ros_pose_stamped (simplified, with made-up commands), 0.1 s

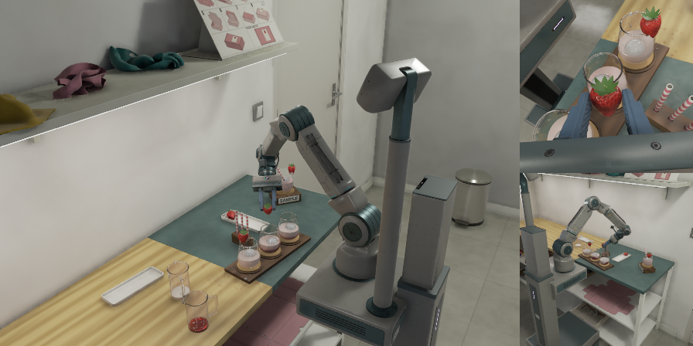R 449 -64 161, -42 64 -64, 86 50 -7, 35. Base. Camera -399 1248 1015, 51 -76 -42, -84 -55 -2
pose: {position: {x: 0.4487, y: -0.0640, z: 0.1609}, orientation: {x: -0.466, y: -0.776, z: -0.184, w: 0.384}}
gripper: {position: 0.0345}
base: {forward: 0.0000, left: 0.0000, turn_left: 0.000}

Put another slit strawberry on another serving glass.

pose: {position: {x: 0.4360, y: -0.0508, z: 0.1705}, orientation: {x: -0.478, y: -0.733, z: -0.239, w: 0.422}}
gripper: {position: 0.0338}
